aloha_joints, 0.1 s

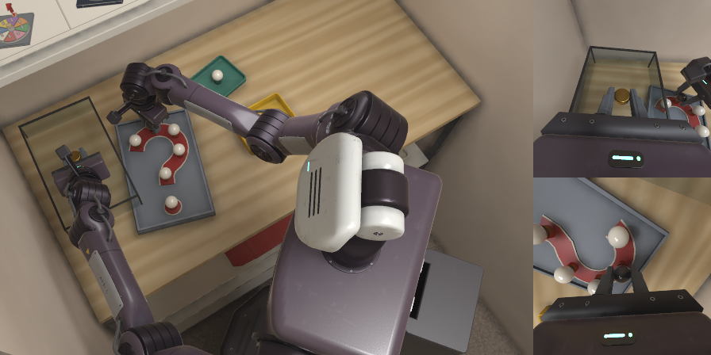R joints 31 10 10 50 -22 -82 118, 585 -341 60, -1 0 -100, 94 -35 -1, 29. L joints 46 -1 -58 50 -17 -21 -139, 674 -152 175, 60 -55 -58, -67 -74 0, 27. Torso joints 902. Base. Camera 114 255 1406, 10 -38 -92, -94 -34 4
[0.797, -0.024, -1.020, 0.868, -0.292, -0.362, -2.433, 0.25, 0.543, 0.175, 0.174, 0.866, -0.383, -1.424, 2.065, 0.27, 0.902, 0.000, 0.000, 0.000]

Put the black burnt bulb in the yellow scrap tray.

[0.796, -0.022, -1.019, 0.872, -0.291, -0.362, -2.433, 0.00, 0.573, 0.220, 0.137, 0.813, -0.591, -1.385, 1.811, 0.23, 0.902, 0.000, 0.000, 0.001]
